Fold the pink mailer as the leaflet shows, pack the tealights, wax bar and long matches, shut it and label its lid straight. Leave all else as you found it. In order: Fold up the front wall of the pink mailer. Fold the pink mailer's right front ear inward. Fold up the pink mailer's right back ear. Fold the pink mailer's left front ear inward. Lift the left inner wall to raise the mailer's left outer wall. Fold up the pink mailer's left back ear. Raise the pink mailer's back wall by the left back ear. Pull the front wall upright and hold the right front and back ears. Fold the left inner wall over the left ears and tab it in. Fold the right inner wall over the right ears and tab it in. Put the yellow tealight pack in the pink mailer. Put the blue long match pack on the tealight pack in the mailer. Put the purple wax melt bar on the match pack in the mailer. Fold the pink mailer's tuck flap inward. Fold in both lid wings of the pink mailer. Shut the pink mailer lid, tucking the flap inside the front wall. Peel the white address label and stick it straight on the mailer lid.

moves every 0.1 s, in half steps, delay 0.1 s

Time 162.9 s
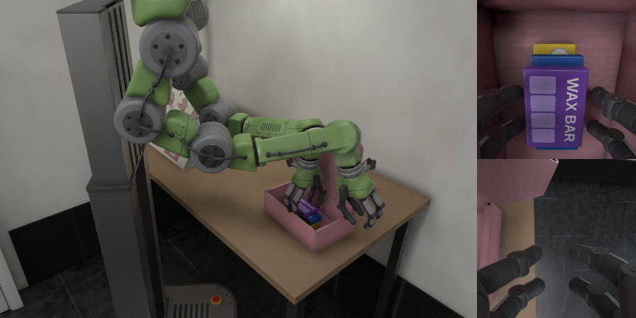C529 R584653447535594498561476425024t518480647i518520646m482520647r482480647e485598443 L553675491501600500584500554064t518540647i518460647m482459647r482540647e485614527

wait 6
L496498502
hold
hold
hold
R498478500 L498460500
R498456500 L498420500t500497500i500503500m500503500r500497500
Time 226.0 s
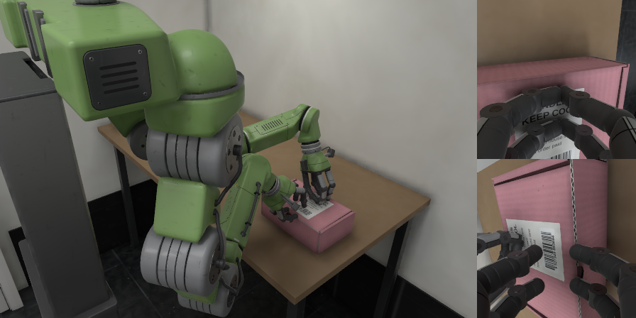C529 R541662470552574542437567460028t518478647i518522647m482522646r482478647e487636375 L566666488523592469553462425000t518507647i518498644m482499645r482509648e482613475

R496468408m500510500 L472460476502492501500
R519470404 L462474469502492501500i500520489m500521488
R529472402 L465498473
R534474405 L478522482
R537476409 L492538494
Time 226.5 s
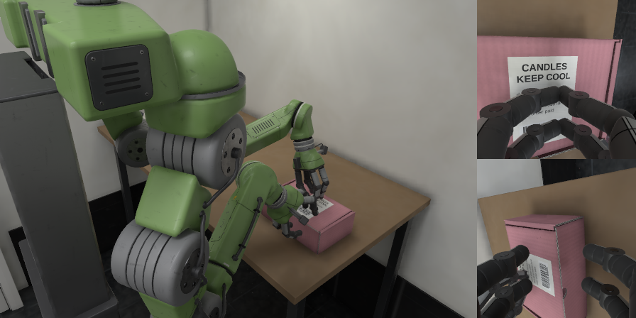C529 R544653445552574542437567460050t518467647i518533647m482533647r482467647e479633356 L558661483524593471557463427000t518506647i518497644m482499645r482508648e475617471

R532480426 L498538499
R515490463 L499520502t500486493i500512494m500513493r500479489
L497502501t500489495i500508497m500509495r500483492
L497484501t501482491i500516492m500518490r500474486
L493468496t501480489i500519489m500522487r500471483
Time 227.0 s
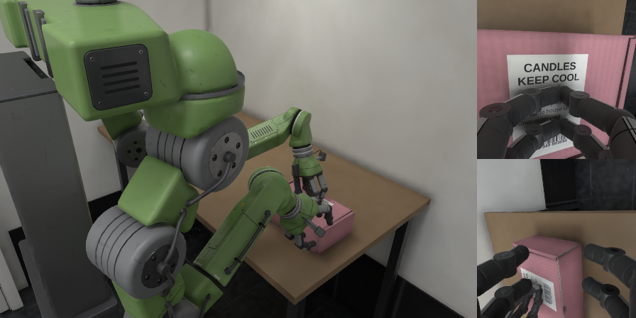C529 R549650433552574542437567460050t518467647i518533647m482533647r482467647e470631352 L558666482523593471557463427000t518507647i518497644m482498645r482508648e474619470

L481464488i500520489r500471484
L473478479r500472484
L471500478i500520489
L477522483
L489538492
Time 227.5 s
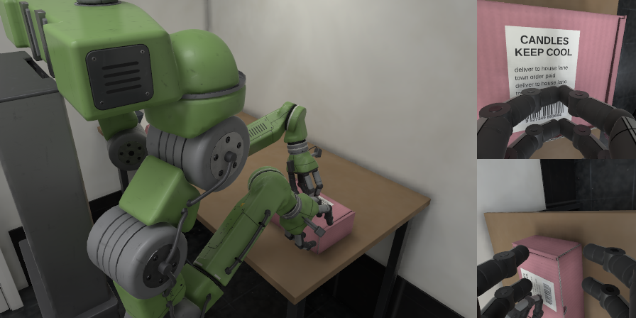C529 R549650433552574542437567460050t518467647i518533647m482533647r482467647e470631351 L553661479523593471557463427000t519506647i518497644m482498645r482508648e470620468

L496536498t500487493i500512494m500514493r500480490
L500520500t500494497i500502499m500504498r500490495
L498498499t500493497i500502499m500505498
L498480499t500486493i500511495m500514493r500480490
L495452504t500488493i500511495m500513493r500481490
